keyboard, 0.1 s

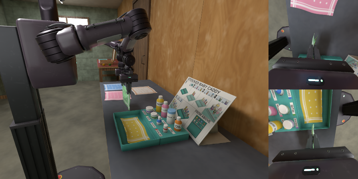R -33 302 844, 0 100 0, -96 0 -28, 2. L -86 302 1030, 0 100 0, 96 0 28, 2. Base. Camera 493, 0 32 95, 100 -1 0

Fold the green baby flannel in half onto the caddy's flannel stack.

R> d7 s12 x2 L> d7 s12 x2
